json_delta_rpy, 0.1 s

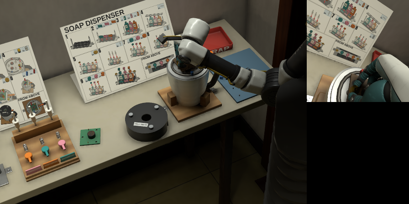R 475 -330 1002, 9 4 -100, 40 -92 -1, 3, tips 17 34 124, 16 61 125, 6 44 71, -10 40 63, -21 39 57. Base. Camera 206 1011 2150, 19 -69 -70, -98 -20 -7

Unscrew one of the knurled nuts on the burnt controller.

{"arm": {"position": {"x": 0.4, "y": -0.1, "z": 0.0}, "rotation": {"roll": 0.2, "pitch": -0.1, "yaw": 11.0}, "grip": 0.00, "little": {"little_x": -0.3, "little_y": 0.5, "little_z": -1.2}}}
